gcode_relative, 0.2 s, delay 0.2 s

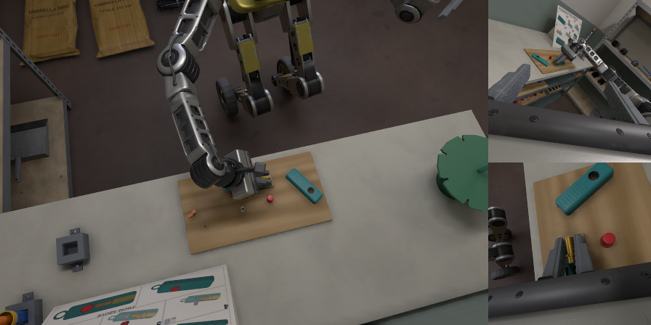R 576 -308 40, 10 67 -74, 99 -16 -1, 15. L 376 174 291, 43 -89 -13, -81 -45 39, 110. Camera 788 -470 869, -31 14 -94, 38 92 2

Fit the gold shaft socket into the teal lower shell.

T1 G91 G1 X0.0 Y0.0 Z0.0 A0.0 B0.0 C0.0 S25.5
